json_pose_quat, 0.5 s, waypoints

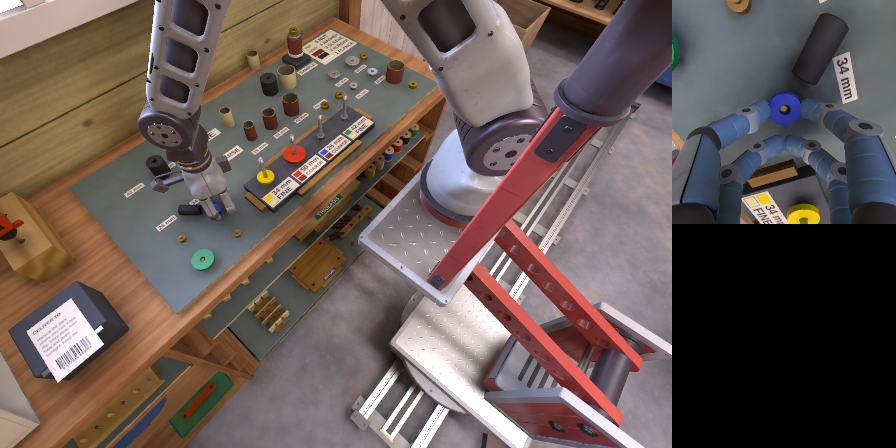R 669 344 852, 0 0 -100, 93 -36 0, 24, tips 18 -18 147, 18 21 147, -18 6 143, -18 -6 143. Base. Camera 228 465 1444, 32 -38 -87, -75 -66 1
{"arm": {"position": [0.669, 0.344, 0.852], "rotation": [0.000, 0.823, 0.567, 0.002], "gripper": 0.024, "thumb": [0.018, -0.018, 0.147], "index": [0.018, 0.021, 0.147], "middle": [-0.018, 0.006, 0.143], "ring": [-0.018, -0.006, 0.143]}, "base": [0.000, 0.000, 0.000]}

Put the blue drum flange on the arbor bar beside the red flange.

{"arm": {"position": [0.669, 0.343, 0.872], "rotation": [0.000, 0.822, 0.569, 0.002], "gripper": 0.009, "thumb": [0.018, -0.002, 0.141], "index": [0.018, -0.003, 0.138], "middle": [-0.018, -0.003, 0.138], "ring": [-0.018, 0.004, 0.138]}, "base": [0.000, 0.000, -0.001]}
